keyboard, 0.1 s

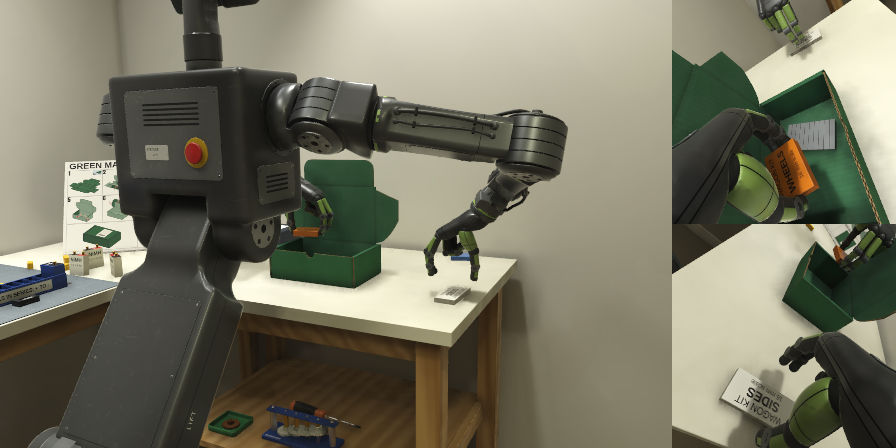R 236 328 1181, -1 100 1, -85 -2 52, 75, tips 15 1 124, 23 91 125, 6 92 125, -10 40 66, -21 40 59. L -76 271 1396, 0 100 -1, -97 0 25, 57, tips 15 -11 124, 23 -83 126, 6 -82 125, -10 -43 56, -22 -42 51. Base. Camera 1184, 0 18 98, 100 3 0

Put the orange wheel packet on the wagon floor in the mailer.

L> d20 f3 s10 x15
